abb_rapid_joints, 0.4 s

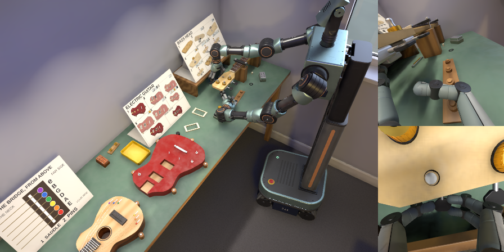R joints 61 -9 25 -3 -89 -55, 661 -141 91, -6 2 -100, 46 89 -1, 19, tips 0 -18 129, 12 18 130, -12 19 130. L joints 26 -7 43 73 -84 -42, 515 -58 45, -5 -98 -21, -92 13 -38, 55, tips 0 -28 106, 12 -100 131, -12 -100 131. Torso joints 755. Base. Camera 140 1462 1497, 29 -60 -74, -93 -37 -6
T_ROB_R: MoveAbsJ [60.7,-8.7,25.4,-2.9,-89.5,-54.6], vmax, fine, tool0;
T_ROB_R: g_MoveTo 19.5;
T_ROB_R: Set_thumb [0.0,-18.5,128.8];
T_ROB_R: Set_index [11.5,17.8,129.8];
T_ROB_R: Set_middle [-11.5,18.5,129.6];
T_ROB_L: MoveAbsJ [26.5,-6.7,43.0,73.0,-83.6,-42.5], vmax, fine, tool0;
T_ROB_L: g_MoveTo 54.9;
T_ROB_L: Set_thumb [0.0,-28.0,106.3];
T_ROB_L: Set_index [11.5,-99.8,131.3];
T_ROB_L: Set_middle [-11.5,-100.0,131.3];
Set_torso [755.4];
Set_base [0.0,0.0,0.0];

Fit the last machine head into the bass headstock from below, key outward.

T_ROB_R: MoveAbsJ [61.0,-9.1,25.7,-3.4,-89.6,-58.6], vmax, fine, tool0;
T_ROB_R: g_MoveTo 4.4;
T_ROB_R: Set_thumb [0.0,-5.9,122.7];
T_ROB_R: Set_index [11.5,6.5,124.4];
T_ROB_R: Set_middle [-11.5,8.8,125.8];
T_ROB_L: MoveAbsJ [26.5,-6.7,42.9,73.0,-83.6,-42.5], vmax, fine, tool0;
T_ROB_L: g_MoveTo 55.3;
T_ROB_L: Set_thumb [0.0,-27.9,106.3];
T_ROB_L: Set_index [11.5,-100.2,130.6];
T_ROB_L: Set_middle [-11.5,-100.2,131.1];
Set_base [0.0,0.2,0.0];
